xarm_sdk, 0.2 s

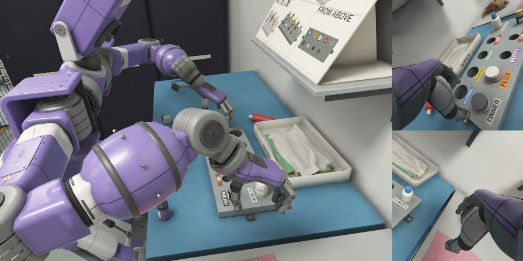R 460 -379 178, 0 0 -100, 100 4 0, 63, tips 15 8 124, 21 86 125, 4 85 125, -12 86 122. L 472 124 91, 13 -2 -99, -82 56 -12, 60, tips 15 -9 125, 23 -84 126, 7 -84 125, -10 -40 66. Base. Camera 326 -762 597, 6 85 -52, 99 -12 -8
right.set_servo_cartesian([460.2, -379.0, 177.6, -179.9, 0.1, 92.2])
right.set_gripper_position(554)
right.move_thumb(15.3, 8.0, 124.2)
right.move_index(20.9, 85.6, 125.1)
right.move_middle(4.2, 85.4, 125.1)
right.move_ring(-12.5, 85.9, 121.7)
left.set_servo_cartesian([471.6, 124.1, 90.9, -173.1, 3.3, -123.7])
left.set_gripper_position(531)
left.move_thumb(14.9, -9.2, 124.6)
left.move_index(23.4, -84.1, 125.9)
left.move_middle(6.8, -84.3, 125.3)
left.move_ring(-9.7, -40.4, 65.8)
base.move(0.0, 0.0, 0.0)

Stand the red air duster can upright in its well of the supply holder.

right.set_servo_cartesian([460.3, -379.0, 177.5, -179.9, 0.1, 92.2])
right.move_thumb(15.4, 8.0, 124.2)
right.move_index(20.9, 85.7, 125.1)
right.move_middle(4.2, 85.5, 125.1)
right.move_ring(-12.5, 86.4, 121.7)
left.set_servo_cartesian([487.5, 132.6, 94.1, -170.3, 6.9, -131.4])
left.set_gripper_position(535)
left.move_thumb(14.5, -8.8, 124.6)
left.move_index(23.3, -84.3, 125.9)
left.move_middle(6.8, -84.5, 125.3)
left.move_ring(-9.8, -40.7, 65.2)
base.move(-0.1, 0.1, 0.0)
